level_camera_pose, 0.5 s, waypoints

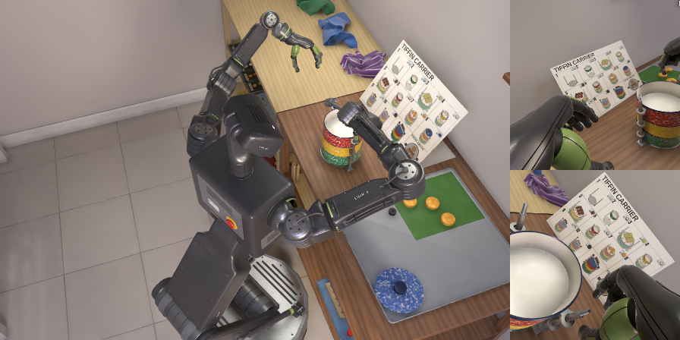R 333 1273 1102, 6 100 -3, 73 -2 68, 28, tips 15 17 124, 16 76 125, 6 44 73, -10 40 65, -21 39 59. L 155 1217 1407, 19 89 -42, -98 18 -6, 60, tips 15 -9 125, 21 -85 125, 4 -84 125, -12 -85 122, -27 -87 109. Base. Camera 2286, -3 80 60, 100 4 0
R583818525506600497573498568028t500500500i500500500m500500500r500500500l500500500 L539804602519589458402518494060t500500500i500500500m500500500r500500500l500500500 B500500500

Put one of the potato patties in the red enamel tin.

R615840497515598490553500585038t499493500i499507500m499500501r500500501l500500501
